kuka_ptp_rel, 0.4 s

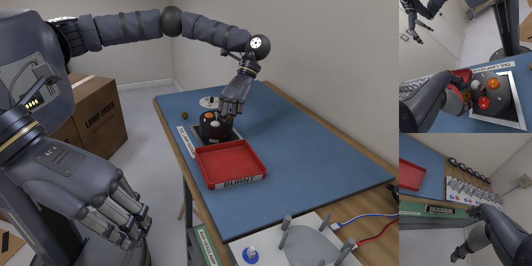R joints 69 70 -45 136 70 -95 58, 431 -261 208, 0 0 -100, 100 0 0, 96, tips 15 -12 123, 21 106 124, 4 106 125, -13 107 122, -28 104 102. L joints 96 34 -105 60 137 -87 -98, 579 197 105, 0 1 -100, 49 87 1, 17, tips 14 -30 124, 24 -61 126, 6 -62 125, -10 -40 60, -21 -39 55. Torso joints 692. Base. Camera 595 -430 497, -14 79 -59, 98 18 1

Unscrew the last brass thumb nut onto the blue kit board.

R: PTP_REL {A1 0.13, A2 -0.08, A3 0.04, A4 -0.07, A5 0.10, A6 -0.14, A7 -0.02}
L: PTP_REL {A1 8.75, A2 12.93, A3 -9.57, A4 24.49, A5 -9.21, A6 34.26, A7 46.59}
L: GRIP(1.9)
L: SET_thumb({thumb_x 0.7, thumb_y -0.9, thumb_z 0.3})
L: SET_index({index_x -0.1, index_y 1.1, index_z -0.2})
L: SET_ring({ring_x 0.0, ring_y -0.5, ring_z -1.4})
L: SET_little({little_x -0.4, little_y -1.6, little_z -2.8})
SET_torso({t1 -0.8})
